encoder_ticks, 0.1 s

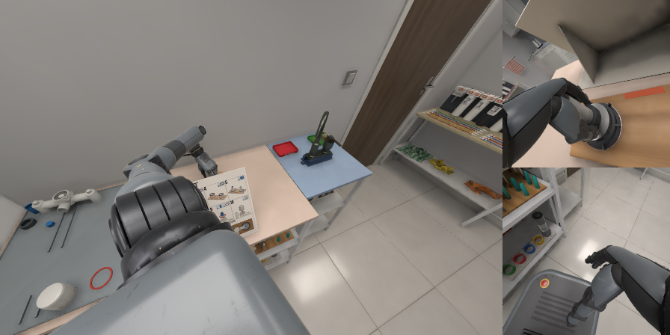R joints -14 13 -33 52 -148 16 -162, 190 -65 578, -37 37 -85, 90 -9 -43, 96, tips 17 -13 122, 29 106 123, 6 107 125, -18 107 121. L joints -12 62 15 55 101 -92 -116, 256 652 902, 1 0 -100, -34 94 -1, 42, tips 18 -17 123, 26 -75 124, 6 -76 124, -13 -41 58. Torso joints 808. Base. Head 54 46. Camera 97 65 1564, 41 56 -72, 81 -59 0
1883,2193,1678,2643,359,2229,201,96,17,-13,122,29,106,123,6,107,125,-18,107,121,1908,2755,2219,2671,3197,1003,724,42,18,-17,123,26,-75,124,6,-76,124,-13,-41,58,808,0,0,2048,2663,2569

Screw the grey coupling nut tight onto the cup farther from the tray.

1882,2191,1682,2645,352,2233,203,96,17,-13,122,29,106,124,6,107,125,-18,107,121,1931,2750,2204,2643,3186,1004,711,26,21,-63,105,24,-51,117,6,-53,115,-13,-43,57,807,0,0,2048,2661,2569
